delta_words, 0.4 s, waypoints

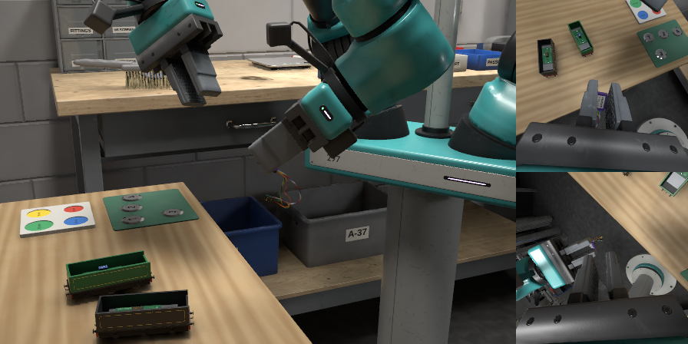R -70 108 659, 40 81 -43, -77 55 32, 14. L 11 175 627, -78 62 7, 16 9 98, 14. Camera 329, 0 30 95, 100 0 0

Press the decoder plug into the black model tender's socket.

R right 8 down 6 near 34 tipnear 5 tipright 2 L left 4 up 16 near 13 tipaway 23 ccw 22 tipleft 5 close 4
